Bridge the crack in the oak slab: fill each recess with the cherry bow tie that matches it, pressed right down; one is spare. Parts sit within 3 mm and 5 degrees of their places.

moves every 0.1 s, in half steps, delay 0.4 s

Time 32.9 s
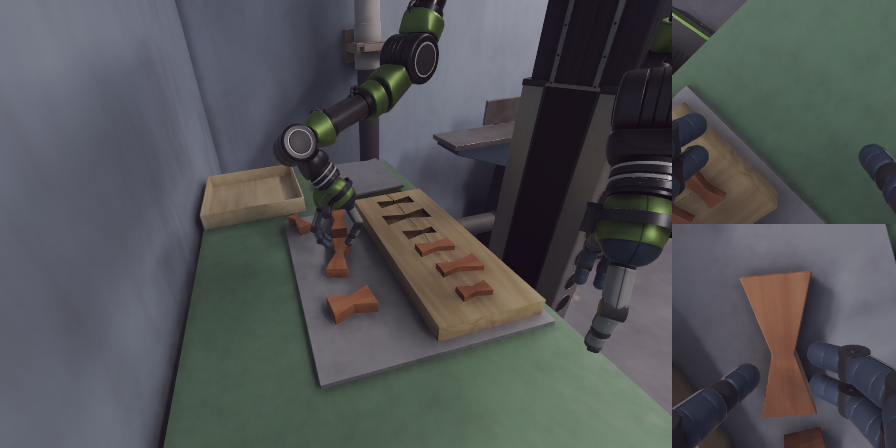C531 R493605409500600500401500510031t500476645i512524647m488524647e539519460 L574579326500600500449500414098t500558645i512443647m488443647e641529405

R502516501
R502528501
R501538503
R503540504t500505500i500494500m500496500
R501532503
R501524503t500505500i500494499
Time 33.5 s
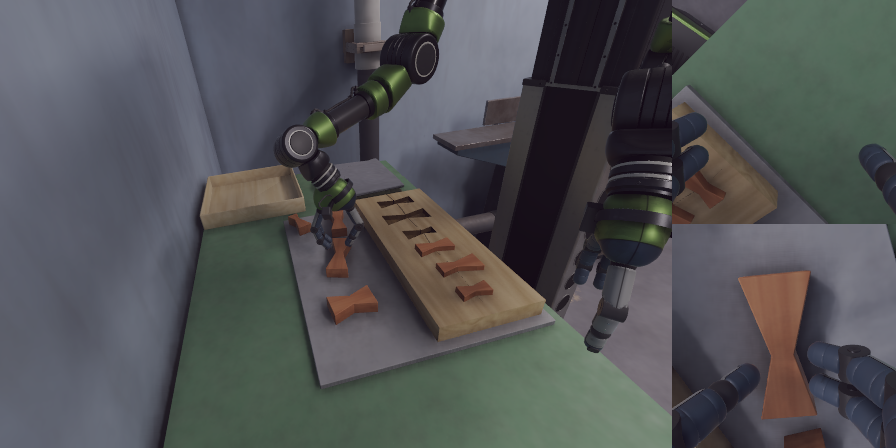C531 R493607409500600500401500510030t500476645i512524647m488523646e538519460 L574579326500600500449500414098t500558645i512443647m488443647e641529405

R502512501t500505500i500494499m500496500
Rt500505500i500494500m500496500
Rt500499500i500500501m500496500
Rt500502499i500498499m500499500
Rt500509497i500493497m500495498
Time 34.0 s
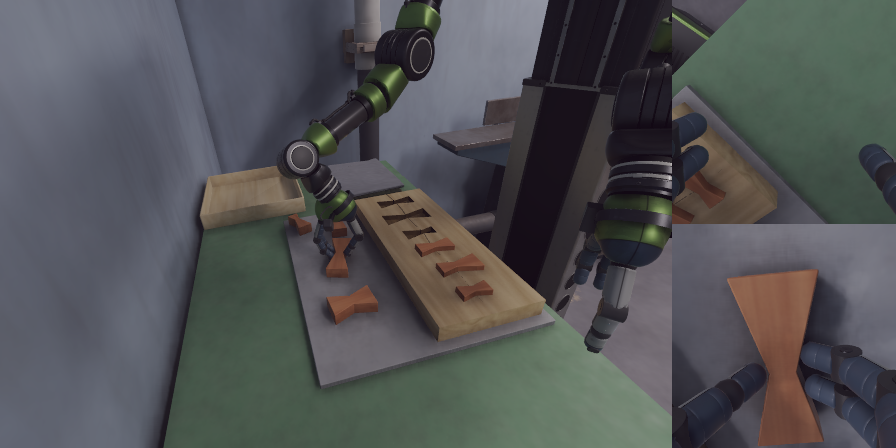C531 R493613409500600500401500510021t500481645i512518647m488520646e535516457 L574579326500600500449500414098t500558645i512443647m488443647e641529405

Rt500516494i500488495m500491496
Rt500518492i500486494m500488495
Ri500486495
Rt500516493m500487496
hold
Rt500515494
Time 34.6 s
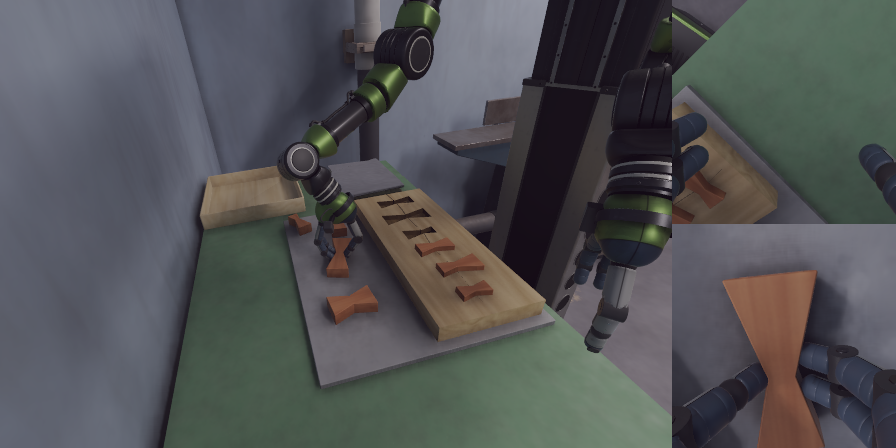C531 R493614409500600500401500510017t500483645i512517647m488518646e535516457 L574579326500600500449500414098t500558645i512443647m488443647e641529405

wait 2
R502482501
R504462502500502500500
R514430509500510500500
R530408521500522500500
R559418544500544500500
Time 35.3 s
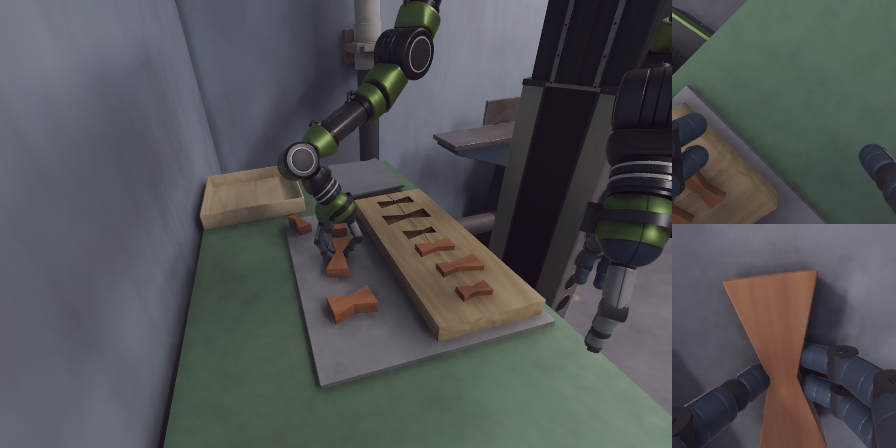C531 R493614409500600500401500510016t500484645i512517647m488518646e535516457 L574579326500600500449500414098t500558645i512443647m488443647e641529405

R587442564500564500500
R608468580500580500500
R617484584500588500500
R621492586500590500500
R622496584502592501500
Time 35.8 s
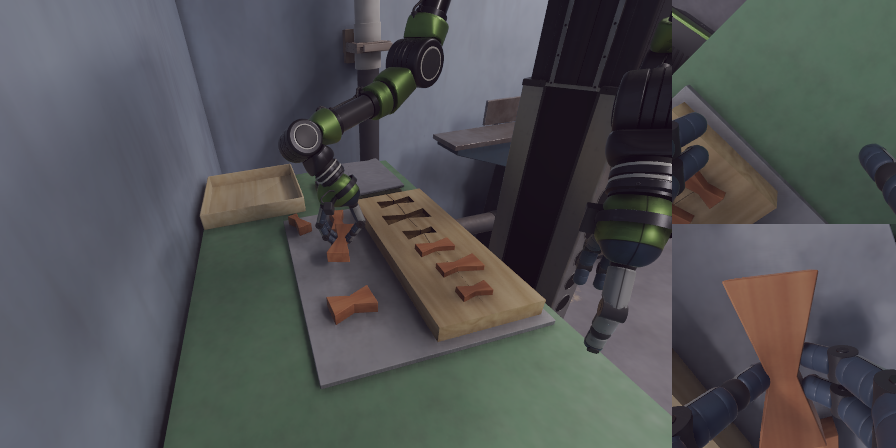C531 R496602411499600500402499520016t500484645i512517647m488518646e545523465 L574579326500600500449500414098t500558645i512443647m488443647e641529405

R620496584502590501500
R616498582501590503500
R606504575499582502500
R593512566499570502500
R565520549500550500500
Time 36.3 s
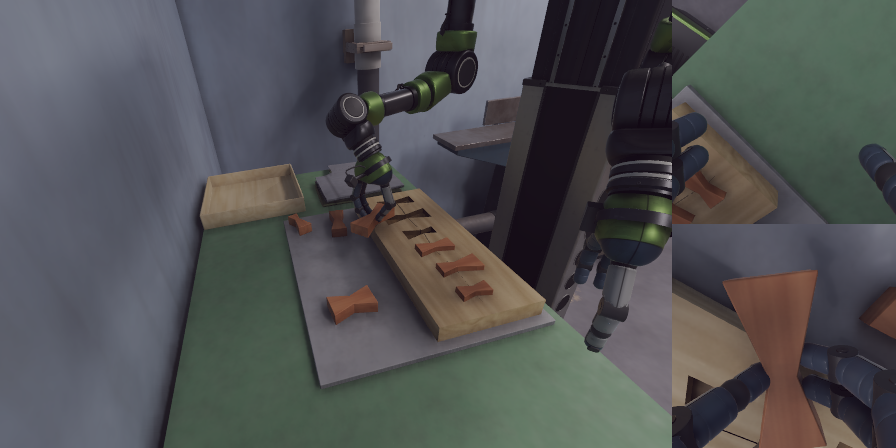C531 R519599428499600501431498573016t500484645i512517647m488518646e580531492 L574579327500600500449500414098t500558645i512443647m488443647e641529405

R541528531500532500500
R520522514
R510516507i500485494m500486495
hold
hold
